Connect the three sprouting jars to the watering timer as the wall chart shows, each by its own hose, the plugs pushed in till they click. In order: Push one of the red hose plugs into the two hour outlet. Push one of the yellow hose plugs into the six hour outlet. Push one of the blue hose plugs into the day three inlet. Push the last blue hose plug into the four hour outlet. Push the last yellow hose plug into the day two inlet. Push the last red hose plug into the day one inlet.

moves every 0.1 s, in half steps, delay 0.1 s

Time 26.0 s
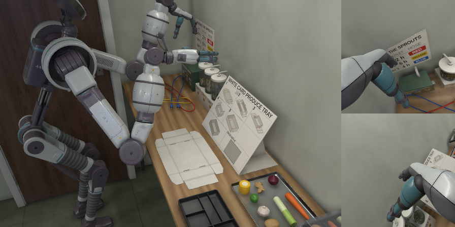C532 R534636601563521575576502435119t521486652i530630654m506630655e446721526 L517645712499600500412499452119t521514652i530370654m506370654e439683671

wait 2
B499497500
B498494500
B498491500
B497489500
B496486500
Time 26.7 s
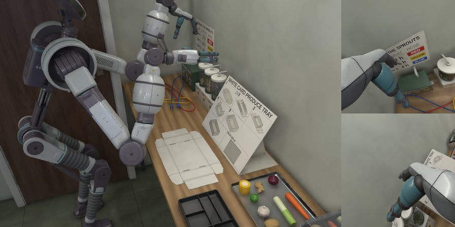C532 R535636598563521575576502435119t521486652i530630654m506630655e447721522 L518645709500600500412499452119t521514652i530370654m506370654e440683668

B495484500
B495481500
B494478500
B494476500
B493474500
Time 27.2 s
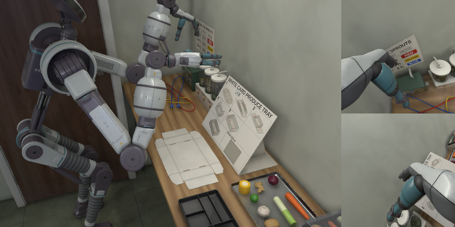C532 R537636588563522575576502435119t521486652i530630654m506630655e449721512 L520646699499600500412499452119t521514652i530370654m506370654e442683658

B492471500
B491469500
B491467500
B491466500
B490464500
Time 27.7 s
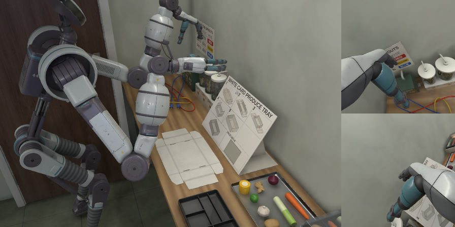C532 R541636572563521575576502435119t521486652i530630654m506630655e453721496 L524645683500600500412499452119t521514652i530370654m506370654e446683641

B489463500
B489461500
B489460499
B489459499
B489459500
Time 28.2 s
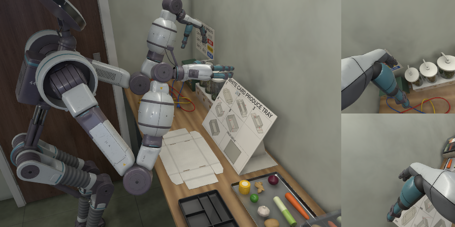C532 R546636551563521575576502435119t521486652i530630654m506630655e458721476 L529645662500600500412499452119t521514652i530370654m506370654e451683621

B489458500
B488457500
B488457500
B488457500
B488458500
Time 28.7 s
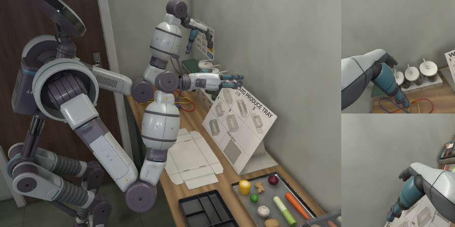C532 R551636529563521575576502435119t521486652i530630654m506630655e463721454 L534645640499600500412499452119t521514652i530370654m506370654e456683599

B488458500
B489459500
B489459500
B489460500
B489461500
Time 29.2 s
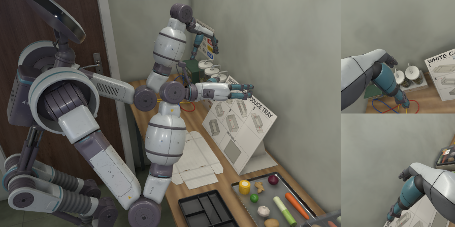C532 R556636508563522575576502435119t521486652i530630654m506630655e468721433 L539646619499600500412499452119t521514652i530370654m506370654e461683578

B490463500
B490464500
B490466500
B491467500
B492469499
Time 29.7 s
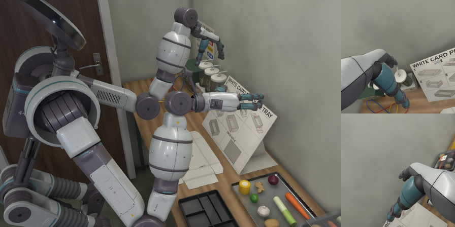C532 R560636490563521575576502435119t521486652i530630654m506630655e472721414 L544645601499600500412499452119t521514652i530370654m506370654e465683560

B492471499
B493474500
B493477501
B494479500
B495481500
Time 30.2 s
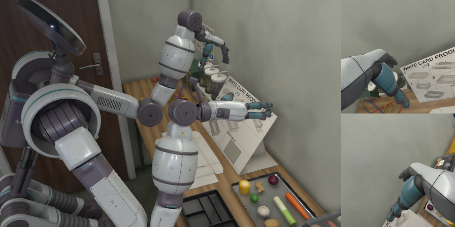C532 R564636477563521575576502435119t521486652i530630654m506630655e475721401 L547645588499600500412499452119t521514652i530370654m506370654e468683546

B496483500
B496486500
B497489500
B498492500
B498495500
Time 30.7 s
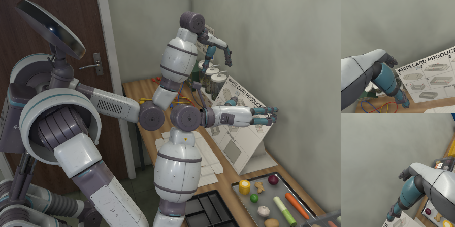C532 R565636470563521575576502435119t521486652i530630654m506630655e477721394 L548645581499600500412500452119t521514652i530370654m506370654e470683540

hold
hold
hold
hold
hold
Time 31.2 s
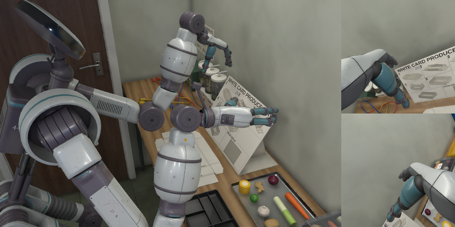C532 R565636469563521575576502435119t521486652i530630654m506630655e477721394 L548645580499600500412499452119t521514652i530370654m506370654e470683539

hold
hold
hold
hold
R500492500e499506525 L500492500
R499478499e497510559 L500476500e498480504
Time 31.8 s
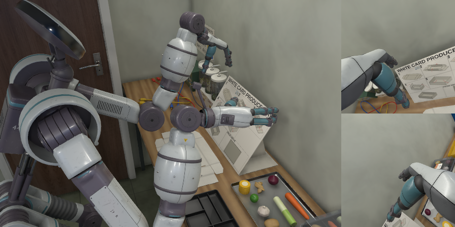C532 R565636469563522575576502435119t521486652i530630654m506630655e477722395 L548645580499600500412499452119t521514652i530370654m506370654e470683539

R499460499501500499500e496502582 L499458499501500499500e495464507
R497448500e499488585 L497448500e495452507
R497438500e505474585 L497436500e497442508
R499440499e502466574 L499438501e495440507
R500448500e493464558 L500446500500500497500e491446502
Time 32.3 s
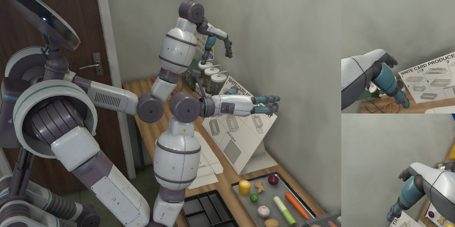C532 R565622469563520575576502436119t521486652i530630654m506630655e478718416 L548631580500600501412500452119t521514652i530370654m506370654e469670541

R500452500499502499500e486462550 L500450500e489448499
R500452500e484462547 L499452499e487448501
R499452499501500499500e482460549 L499450499e487444501
R499456499e480460546 L500458500e485448498
R500456500e478458550 L500456500e483446499
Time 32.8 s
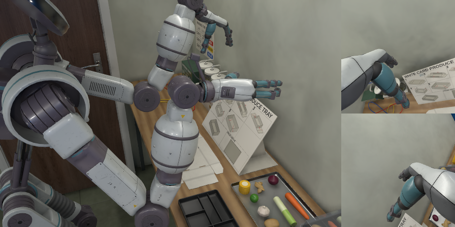C532 R564609469563519575576502435119t521486652i530630654m506630655e474707428 L548618580501600501412501452119t521514652i530370654m506370654e466656541

R501460499e474456554 L500462500e480448499
R503466500499502501500e468458559 L501468501e477450499
R503484503e455464557 L503486503500500503500e470460497
R504502504498500504500e458478555 L503506503e476478500
R504512502e476494539 L501516501499500501500
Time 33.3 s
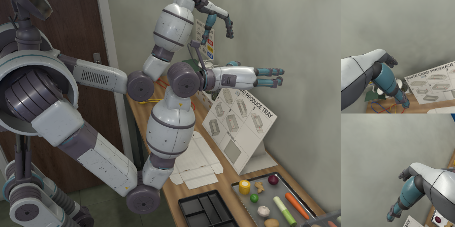C532 R565602469563520575576502435119t521486652i530630654m506630655e465698442 L548611580500600501412500452119t521514652i530370654m506370654e460644541

R503510500e495502518 L503514500499500501500
Re505500506
hold
hold
L497498500i499500500m500502500
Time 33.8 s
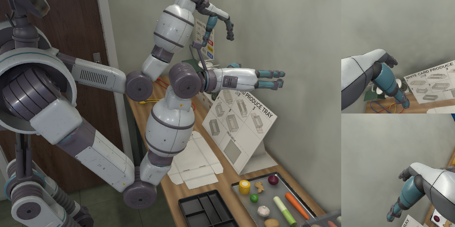C532 R565604469563521575576503435119t521486652i530630654m506630655e464698444 L549614580499600500412499452119t521514652i530370654m506370654e460645541

Li497500500m500524498
Li494500500m500554482
Li493500499m502567454
Lm503548448
Lm502521463
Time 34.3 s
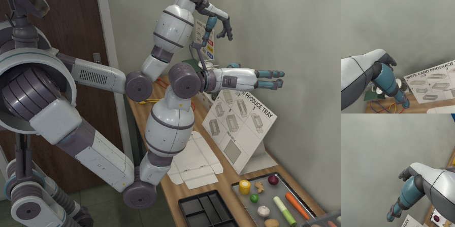C532 R565604469563521575576503435119t521486652i530630654m506630655e464698444 L549614580499600500412499452086t521514652i523374654m507441613e460645541

hold
Lm500502492
Li499501500m500500494
L496502504t500497501i499504500
L488508511500500497500t500493501i500507500e491516519
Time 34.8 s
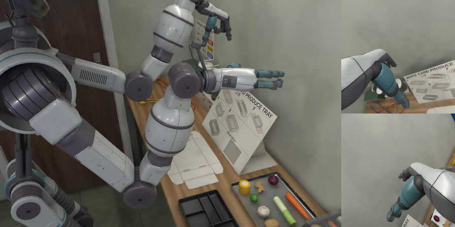C532 R565604469563521575576503435119t521486652i530630654m506630655e464698444 L548614580499600500412500452081t521513652i521379655m508445593e460646541

L474516521503500494500t500490501i500507499e477538543
L456522535505500490500t500489501i500507499e460556566
L436526548505500487500t500490500i500507499e441572589
L418532561508500485500t500490500e417582611
R499500501 L406540567509500483500t500490500i500505500e397584627
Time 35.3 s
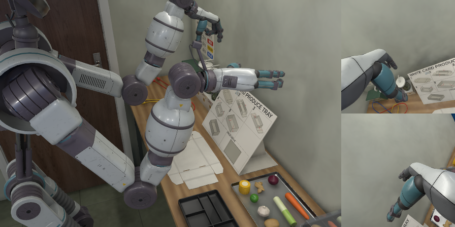C532 R565604469563521575576503435119t521486652i530630654m506630655e464698444 L536619590508599506413510452059t522497653i522390654m508445593e447661559

L404540566506500483500t500496500i500506500e393580606
L404540566505502485500t500501500i500502500
L404542566505502487500t500499500i500501500
L402542568506500489500t500491500i501509500m500501499
L401542566506500489500t501479499i502521499m500501496
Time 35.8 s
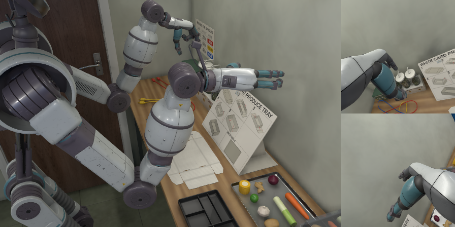C532 R565604469563521575576503435119t521486652i530630654m506630655e464698444 L512629607522597512415525454050t522491653i522396655m508445593e422680575

L399542568505500490500t499500500i500498500m501500500
L399542568503500492500t500505500m500500501
L399542565503500494500t499510500
L400542562503500494500
L400542559503498494500
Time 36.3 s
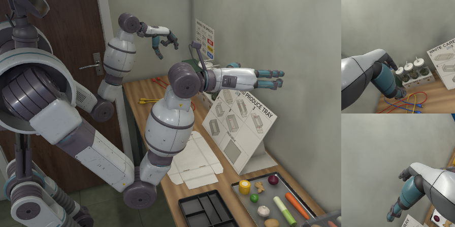C532 R565604469563521575576503435119t521486652i530630654m506630655e464698444 L487640624530594516417534455049t521489653i522394655m508446593e397694579

L398542561e408538497
L397542559503500497500e411532495
L398542558e413530493
L397544553501500499500e411528492
L396540552e414522489
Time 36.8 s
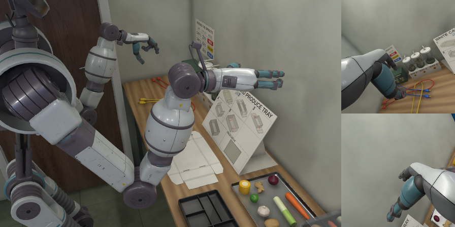C532 R565604469563521575576503435119t521486652i530630654m506630655e464698444 L460651639533593518418538456049t521490653i522394655m508446593e374703577

L394540550e416518488
L393540549e419516485
L392544548e419516482
L392542545e423512481
L392540539e426510478
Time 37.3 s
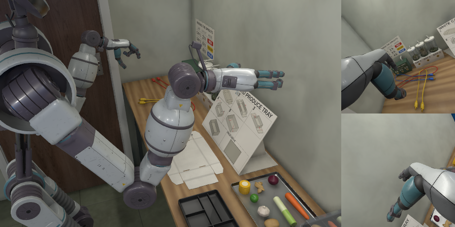C532 R565604469563521575576503435119t521486652i530630654m506630655e464698444 L432661651533592518419538456049t521490653i522394655m508446593e353707572

L394540535e430508477
L402536530500500503500e437504479
L417530525e450502484
L438522518
L460516512
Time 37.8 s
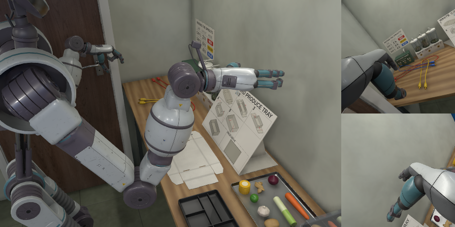C532 R565604469563521575576503435119t521486652i530630654m506630655e464698444 L409669658533593518418538456049t521490653i522394655m508446593e338709567

L478508506
hold
hold
L500500500499498501500
hold
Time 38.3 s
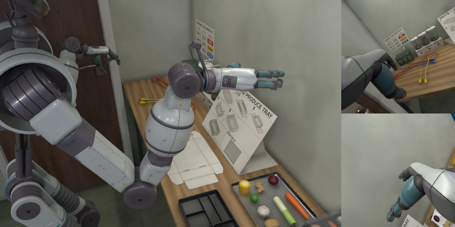C532 R565604469563521575576503435119t521486652i530630654m506630655e464698444 L406670658532593518418537455049t521490653i522394655m508446593e337708566

hold
B501500497
B504500486
B509499471
B514498455
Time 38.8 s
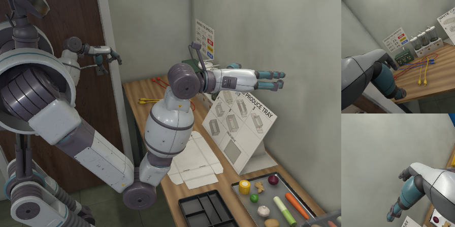C532 R565603463566521572574502432119t521486652i530630654m506630655e464698442 L414670658533593517417537458049t521490653i522394655m508446593e341708568

B518498443
B521498433
B523497426
B524497423
B524497424
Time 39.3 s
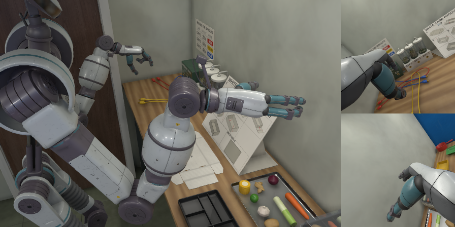C532 R567604421581521555556503417119t521486652i530630654m506630655e464698424 L466670646536593508409537479049t521490653i522394655m508446593e374708576

B522497429
B520497436
B516498447
B512499460
B507499476
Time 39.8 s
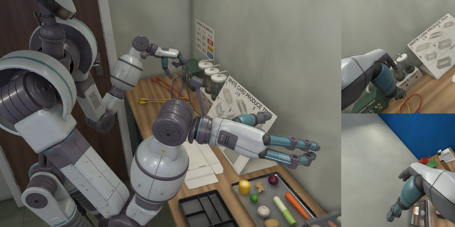C532 R561604383590521537537503407119t521486652i530630654m506630655e459698408 L509670625536593501407536498050t521490653i522394655m508446593e403708576

hold
hold
hold
hold
hold
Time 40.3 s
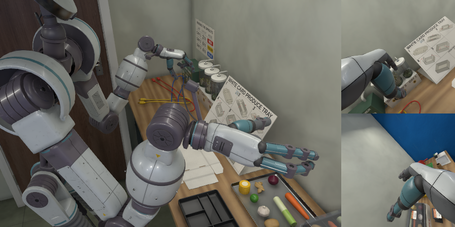C532 R559604381591521535536503407119t521486652i530630654m506630655e459698407 L511670623537593500407537500050t521490653i522394655m508446593e405708576

hold
hold
hold
L499502501503502497500
L497504506507506496500
L495508510515514492500
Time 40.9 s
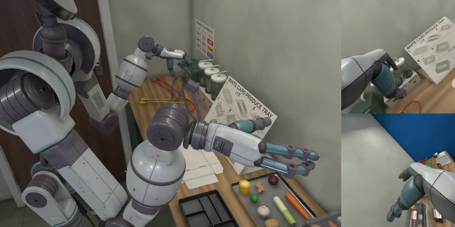C532 R559604381591521535536503407119t521486652i530630654m506630655e459698407 L511671623538593501407538501050t521490653i522394655m508446593e404709576

L494512514523520487500
L489518518532526484500
L486522523539530481500e449502495
L484526530542532478500e448500493
L484532536545532478500e449500492
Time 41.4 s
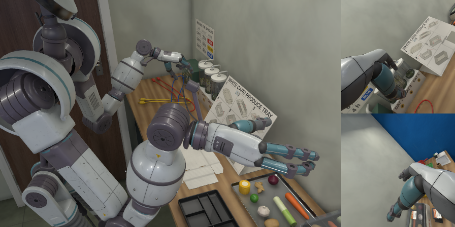C532 R559604381591521535536503407119t521486652i530630654m506630655e459698407 L509674628551585515416545531050t521490653i522394655m508446593e393709575

L484534545548528478500e452498495
L481540553549524480500e455498492
L479546563552520480500e461498493
L478548574552514480500e468498491
L476554587550506484500e476500492
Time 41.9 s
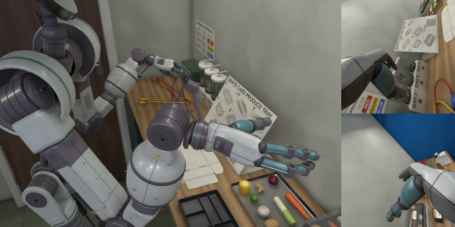C532 R559604381591521535536503407119t521486652i530630654m506630655e459698407 L505683642570563534434537566050t521490653i522394655m508446593e382708573

L477552597547500487500e489500494
L477552605541490495500e497498500
L477550611534482502500e504498507
L479546617525474510500e511496517
L482542620516470515500e514492528
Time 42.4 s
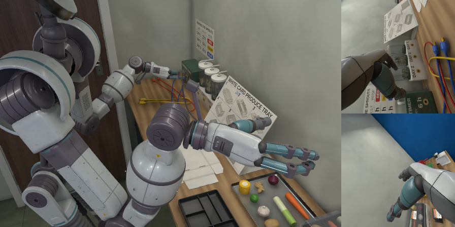C532 R559604381591521535536503407119t521486652i530630654m506630655e459698407 L499695670570542557432516572050t521490653i522394655m508446593e382708575

L485534622509464522500e524486541
L486530624502460528500e532482552
L489522624494456532500e545478564
L490518626489454535500e559468576
L494514627484456536500e571458587
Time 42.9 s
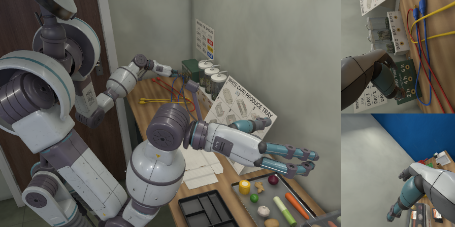C532 R559604381591521535536503407119t521486652i530630654m506630655e459698407 L493704702539553576412497547050t521490653i522394655m508446593e391702589

L496514623481458536500e578448594
L497520609482462533500e574446587
L497526589483466529500e566446572
L499530564488476519500e550458549
L498530540492484512500
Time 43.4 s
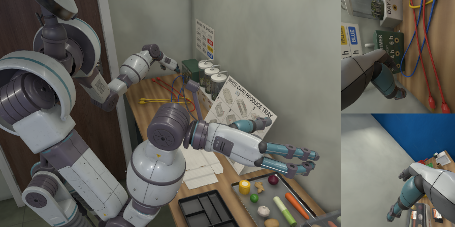C532 R559604381591521535536503407119t521486652i530630654m506630655e459698407 L490711729498569572405477520050t521490653i522394655m508446593e407690609

L498526518495492507500
L501518507
hold
hold
hold
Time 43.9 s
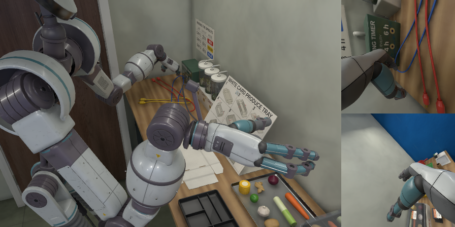C532 R559604381591521535536503407119t521486652i530630654m506630655e459698407 L490717732492571570405473517050t521490653i522394655m508446593e409688610

hold
L499510499
L499522499
L497540500
L497546500
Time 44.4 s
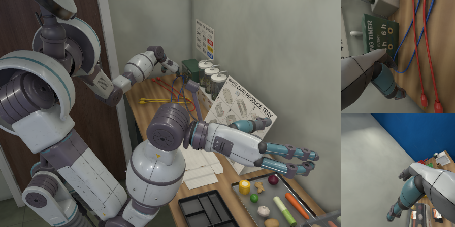C532 R559604381591521535536503407119t521486652i530630654m506630655e459698407 L489721732492571570405473516050t521490653i522394655m508446593e409689609

L490542498
L479528498e491512487
L463514496
L452508492
L451502494
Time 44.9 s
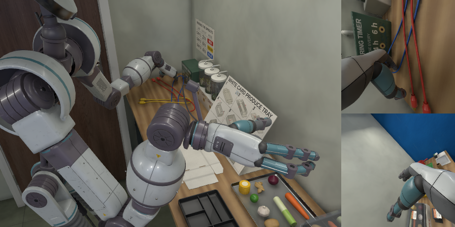C532 R559604380591521535536503407119t521486652i530630654m506630655e459698407 L483726731493571570405474516050t521490653i520393654m508446593e405692606

L456496497500498503500
L474482502500494500500
L493468507502488496500
L498464518502474490500e527508488
L495474527504460483500e546514477
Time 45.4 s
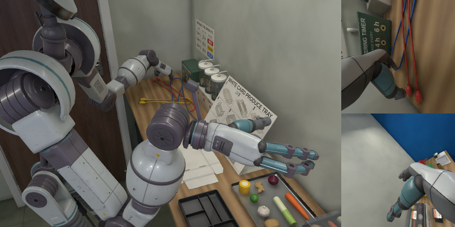C532 R559604381591521535536503407119t521486652i530630654m506630655e459698407 L477721732489571570403477507050t521490653i522394655m508446593e403693605

L493484534504450478500e559516470
L494492538505444476500e571514468
L494506538507444478500e581510467
L496514537507446478500
L499514528506458483500
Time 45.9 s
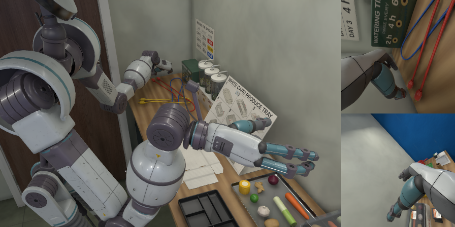C532 R559604381591521535536503407119t521486652i530630654m506630655e459698407 L474721741472573563407497463050t521490653i522394655m508446593e420696598

L499512520505470490500
L498504510503484494500
L500500503
hold
hold
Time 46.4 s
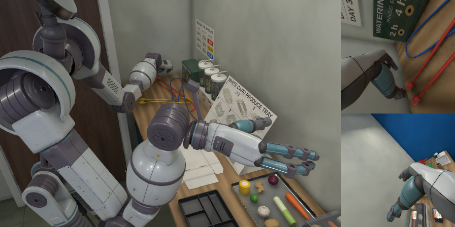C532 R559604381591521535536503407119t521486652i530630654m506630655e459698407 L474722743468573560413503450050t521490653i522394655m508446593e427695596

L500508500501502501500
L500518500500504500500
L501528501500506500500
L505532506500506500500
L519526512
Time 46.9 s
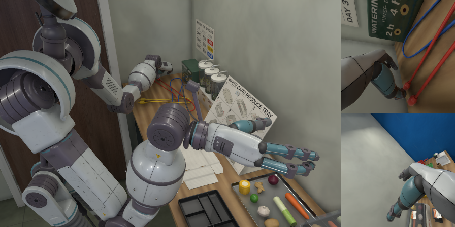C532 R559604381591521535536503407119t521486652i530630654m506630655e459698407 L474727744470573561412502453050t521490653i522394655m508446593e425695596

L533516518
L540504523500502500500
L533498521500506500500t501498499i500502500
L511490512500516500500t501494494i500505495e484492520
L486482502500524500500t502490486i501508489
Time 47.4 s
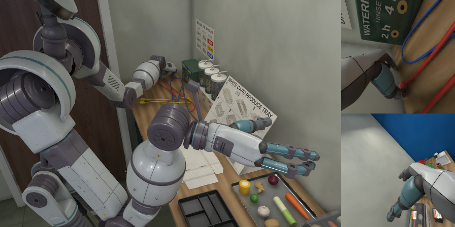C532 R560604381591521535536503407119t521486652i530630654m506630655e459698407 L482728749472573563409502458046t522487652i522397654m508446593e428691602

L471482494499526499500t502489481i502509484
L471482494500524497500t502492486i503509486
L480492496499518499500t501493493i502509492
L490502498500510500500t500494498i501510497
L497510500t500497499i500502499
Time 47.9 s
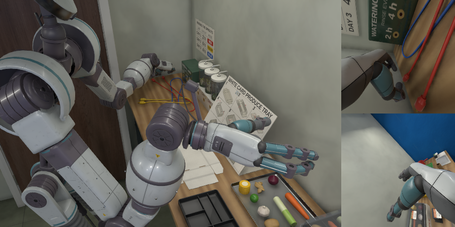C532 R559604381591521535536503407119t521486652i530630654m506630655e459698407 L477725748484573566404502474024t524473633i525412636m508446593e415692605

L499514499t500496500i500503500
L500512500t500500501i500503500
L500512500t500498499i501509498m500500499
L500510500t500501500i500501500m500500501
L500506500t500497500i500499500
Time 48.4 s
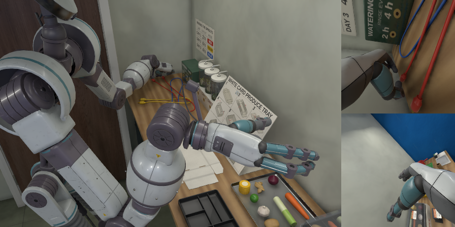C532 R559604381591521535536503407119t521486652i530630654m506630655e459698407 L477729748484573566404502474017t524470633i526419635m508446592e414692605

L500504500m500500501
hold
hold
hold
L496500498500504500500
L493504495500508500500
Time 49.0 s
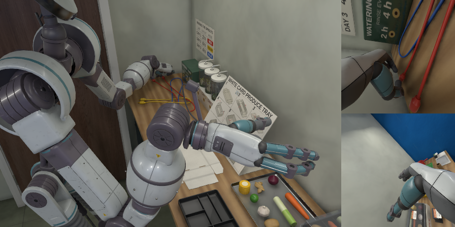C532 R559604381591521535536503407119t521486652i530630654m506630655e459698407 L477729748484573567403502475016t524467634i526416635m508446593e414692605

L492512494500508500500
L493522495500506500500
L496522498
L500518500
hold
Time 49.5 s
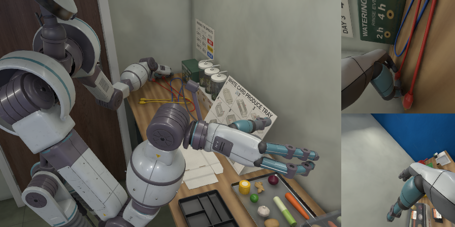C532 R559604381591521535536503407119t521486652i530630654m506630655e459698407 L475733747487573567402502479016t524468633i526417635m508446593e410692605

L501508499
hold
Lt501500500
Lt501498500i500501500
Lt501495500i501505500
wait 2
